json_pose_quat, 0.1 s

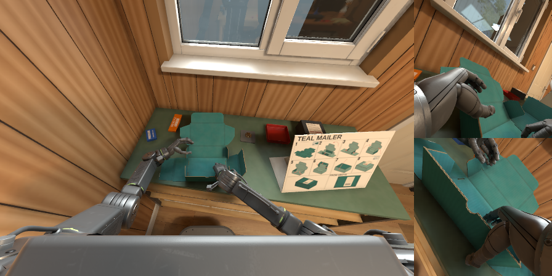R 394 -53 15, -2 -1 -100, 98 22 -2, 81, tips 13 -6 103, 18 89 104, 3 90 105, -11 90 103, -24 88 86. L 520 84 92, -8 -97 -23, -93 15 -34, 39, tips 13 -13 105, 18 -65 106, 3 -65 105, -10 -66 102, -23 -67 92. Base. Head 0 54. Camera 121 0 720, 59 0 -81, 0 -100 0
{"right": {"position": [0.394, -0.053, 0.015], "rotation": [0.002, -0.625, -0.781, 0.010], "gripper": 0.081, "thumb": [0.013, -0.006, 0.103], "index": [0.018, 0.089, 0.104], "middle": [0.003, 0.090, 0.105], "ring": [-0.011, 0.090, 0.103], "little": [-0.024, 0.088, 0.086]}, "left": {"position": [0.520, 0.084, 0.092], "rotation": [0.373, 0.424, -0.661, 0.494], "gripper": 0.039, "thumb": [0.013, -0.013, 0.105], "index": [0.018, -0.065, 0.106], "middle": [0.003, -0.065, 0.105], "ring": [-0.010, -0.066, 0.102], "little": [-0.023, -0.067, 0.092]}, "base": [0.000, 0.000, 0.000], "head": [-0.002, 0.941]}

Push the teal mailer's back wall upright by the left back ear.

{"right": {"position": [0.388, -0.054, 0.000], "rotation": [0.025, -0.621, -0.783, 0.035], "gripper": 0.069, "thumb": [0.013, -0.007, 0.103], "middle": [0.007, 0.076, 0.109]}, "left": {"position": [0.503, 0.079, 0.080], "rotation": [0.376, 0.425, -0.660, 0.493]}, "head": [0.000, 0.941]}
